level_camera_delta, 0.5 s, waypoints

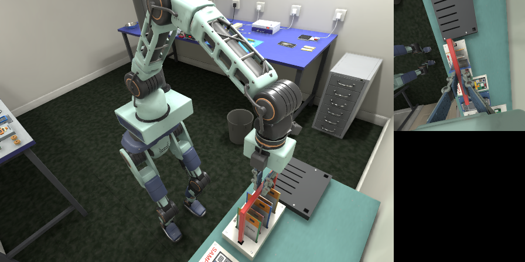R 122 536 344, -1 100 0, 75 1 -66, 11. Base. Camera 746, -7 67 74, 99 10 0

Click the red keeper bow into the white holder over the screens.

R500511500499501500489
